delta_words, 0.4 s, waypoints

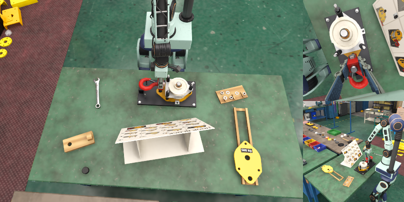R 31 971 588, 0 100 1, -7 1 -100, 33. Base. Camera 1096, -2 90 44, 100 2 0

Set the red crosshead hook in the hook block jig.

R down 20 away 5 cw 1 tipleft 6 close 12 B500501500
